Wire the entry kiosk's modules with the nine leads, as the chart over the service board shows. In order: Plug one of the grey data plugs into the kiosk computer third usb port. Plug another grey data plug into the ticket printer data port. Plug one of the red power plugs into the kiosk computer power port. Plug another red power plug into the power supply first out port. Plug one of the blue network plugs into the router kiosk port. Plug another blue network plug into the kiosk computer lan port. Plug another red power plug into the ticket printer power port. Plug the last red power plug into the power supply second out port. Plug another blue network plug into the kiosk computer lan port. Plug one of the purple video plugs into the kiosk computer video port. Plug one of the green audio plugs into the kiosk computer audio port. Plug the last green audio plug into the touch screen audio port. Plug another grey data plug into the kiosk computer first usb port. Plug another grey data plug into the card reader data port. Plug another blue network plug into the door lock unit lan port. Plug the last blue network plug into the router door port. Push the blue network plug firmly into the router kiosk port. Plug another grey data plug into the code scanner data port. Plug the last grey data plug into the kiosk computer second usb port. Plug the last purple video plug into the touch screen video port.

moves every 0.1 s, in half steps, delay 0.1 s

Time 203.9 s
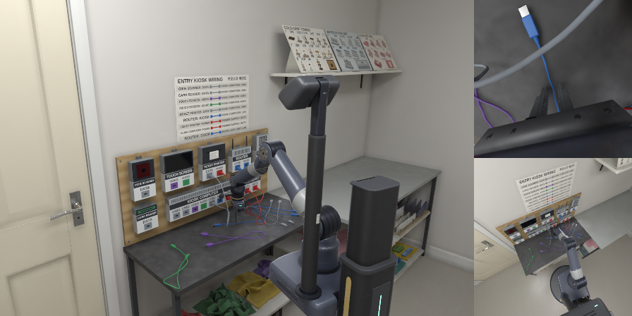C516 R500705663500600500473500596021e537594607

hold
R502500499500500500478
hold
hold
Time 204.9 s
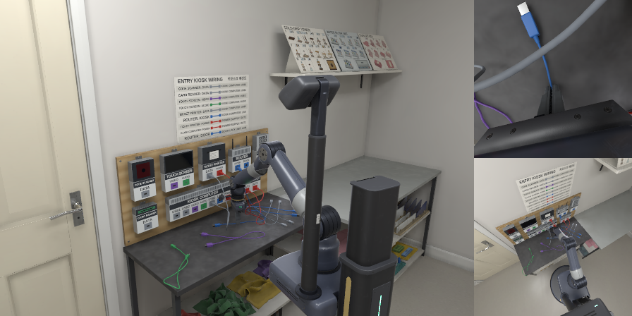C516 R500706662500600500474500596002e537594607

R522492500500516511500
R533486497498526516500
R542482492497532519500
R549482487498534522500
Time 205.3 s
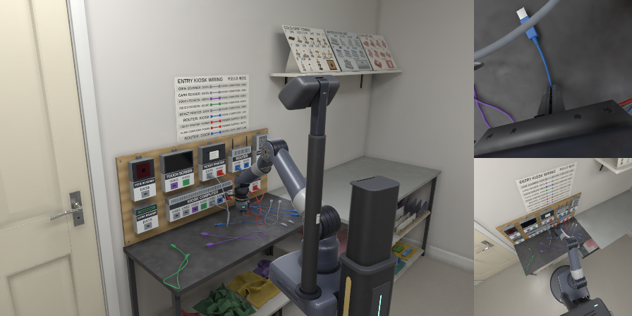C516 R505704662491600500488499599002e544589607

R554484484499534524500
R558488478499534524500
R560492471501534523500
R559494465503534523500
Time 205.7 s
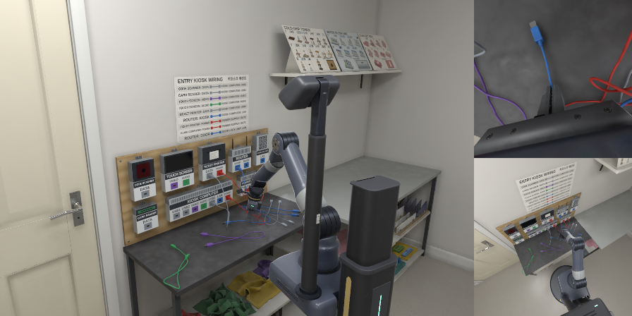C516 R517702658474597504514500599002e555580604

R560498463505534522500
R561502458506536519500
R558506457507534517500
R548504463506530515500
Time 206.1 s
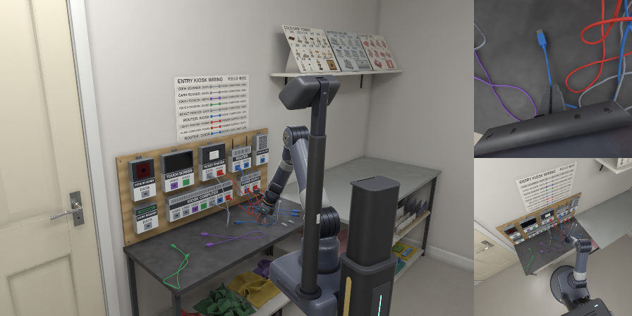C516 R530702649462591516539500592002e564574599

R537504474505522511500
R520502485502512506500
R507500495
hold
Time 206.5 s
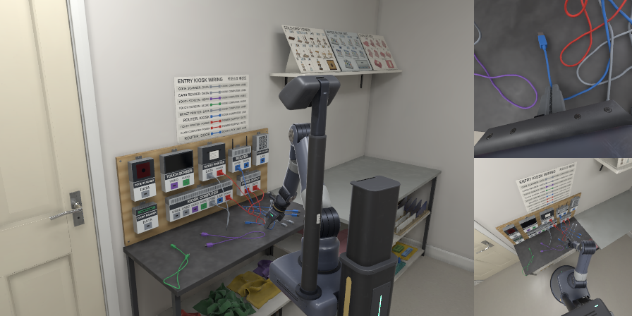C516 R536703645459588524552500586002e567573598

hold
hold
hold
R497500499487498501500
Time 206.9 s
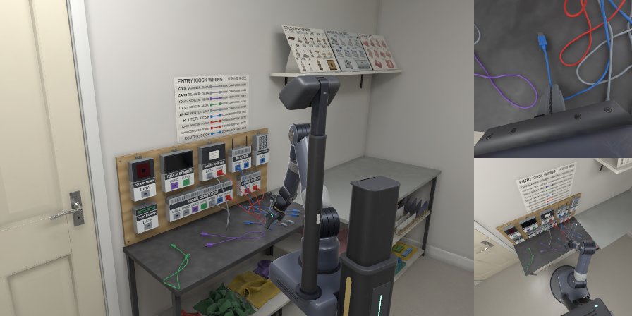C516 R536703645459588524551500586002e567573598

R497500497475496502500
R498500496461490501500
R498500494453486502500
R498500494449484501500
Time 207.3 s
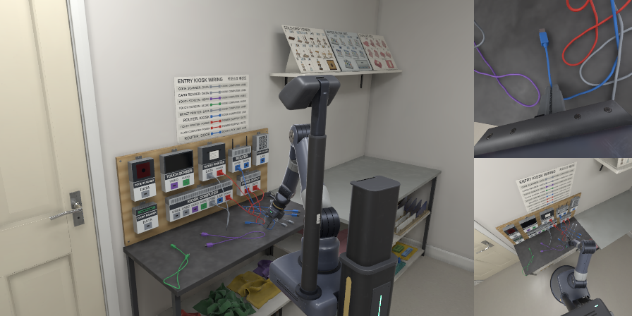C516 R535703644458591503547519586002e568576603

R500498494449482501500
R500496494449480501500
R500494494449478501500
R500494494449476501500
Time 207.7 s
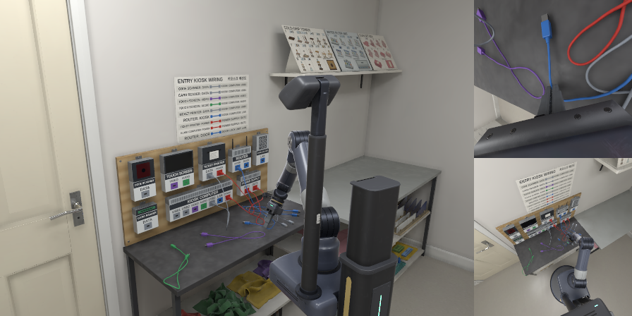C516 R535702643459583463535552578002e567588615

R500492494453476502500
R500492496460478501500
R500494496468482502500
R500496496482490503500
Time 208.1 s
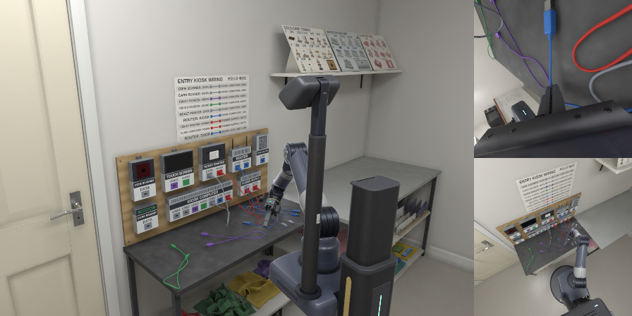C516 R535701643468566432523575562002e564603625

hold
hold
hold
R502500499500500500524
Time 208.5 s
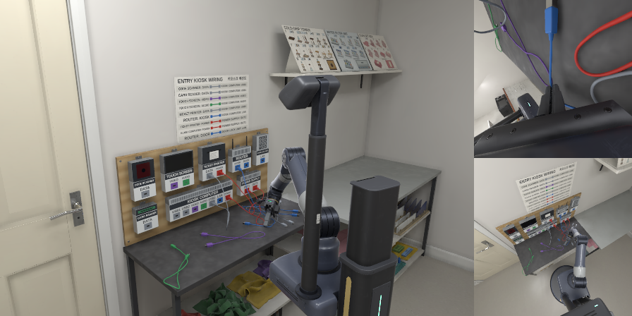C516 R535701642469562428520579558002e564605625

hold
hold
R499498498
hold
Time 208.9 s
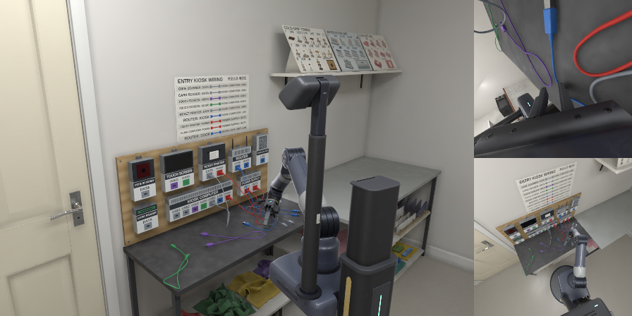C516 R535701643469561427520579558026e564605626

hold
hold
R506484510502502499505
R510470524506502500500
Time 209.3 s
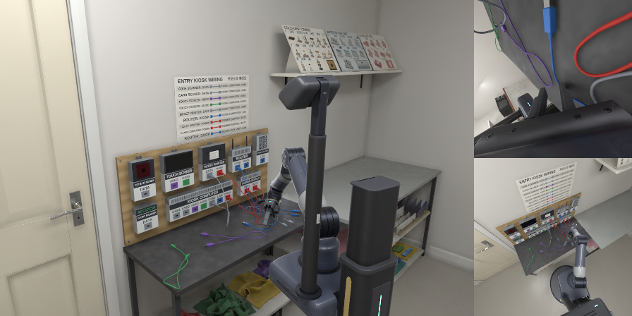C516 R535700643469562428521578558030e564605625

R506466526520506501500
R497474519535512501500
R491480510544514502500
R489488505546514501500
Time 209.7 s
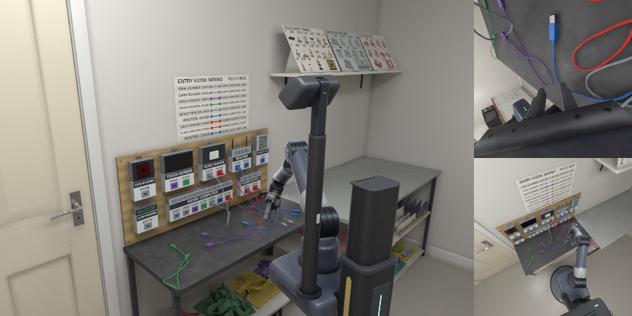C516 R535694648464576446525564573031e566592618

R486492503546512503500
R486490503547512505500
R486488503547510505500
R486488503547508505500
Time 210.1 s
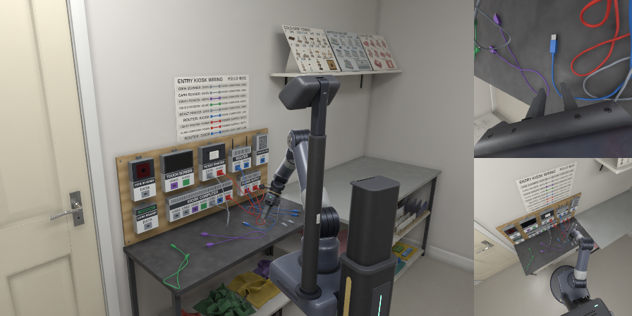C516 R532692649459588478531536588031e567578605

R486488502549506504500
R487488501547504505500
R490488502539502506500
R494490502530502505500
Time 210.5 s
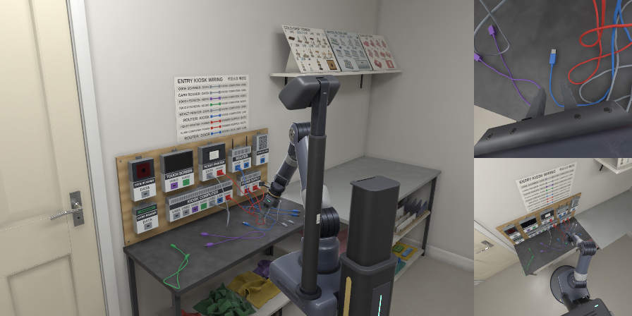C516 R529690649455589510533506594031e567570594

R496494502516502502500
R500496500506500500500
hold
hold
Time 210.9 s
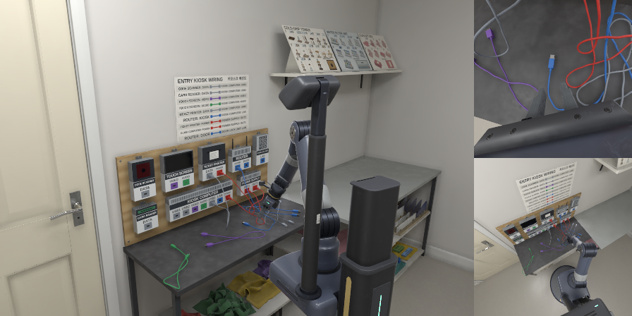C516 R529689650455588517534499594031e567569592

R500500500
hold
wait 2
R492482501499504503500
R479466506500510504500
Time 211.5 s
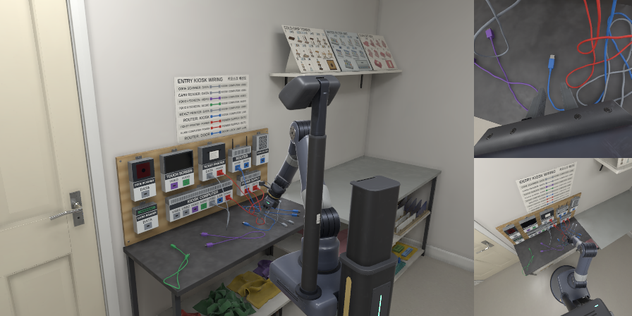C516 R528688650455588517535500594031e567568592

R454464519501526508500
R430480529504540509500
R428516529506544510500
R439548525506542510500
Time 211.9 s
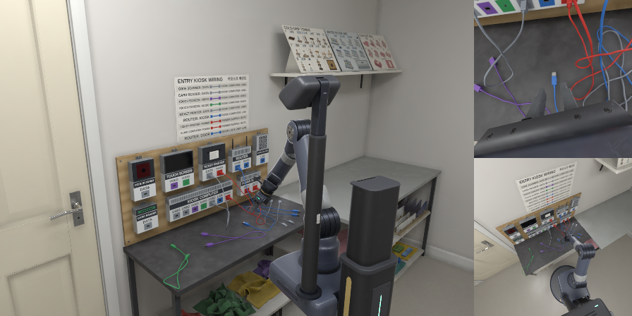C516 R515685655455584531557500582031e560569590

R467558515505530507500
R490550506503516503500
R503528501
R502508499
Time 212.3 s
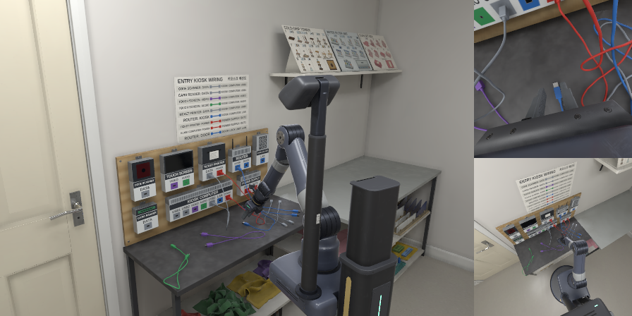C516 R511696658458582539568500573031e554574596

hold
hold
hold
R506510498
R510524498
